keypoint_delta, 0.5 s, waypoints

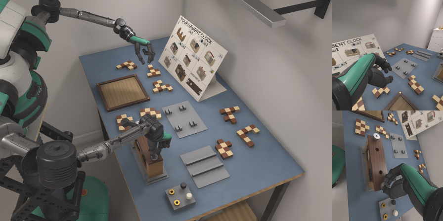R -43 952 735, -6 97 -25, 31 26 91, 10, tips 15 33 123, 23 58 124, 6 58 124, -10 43 56, -22 42 51. L -99 891 1259, 18 78 -60, -97 25 3, 14, tips 15 -32 124, 24 -61 126, 7 -61 125, -10 -40 66, -22 -39 59. Base. Camera 1096, 0 70 71, 100 0 0

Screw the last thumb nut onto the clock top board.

R493496466512516571516500549t501512496i499496499m501494498r500500500l501499501 L501499500494502501502500501t500501500i500500500m500500500r500500499l500500500 B500500499
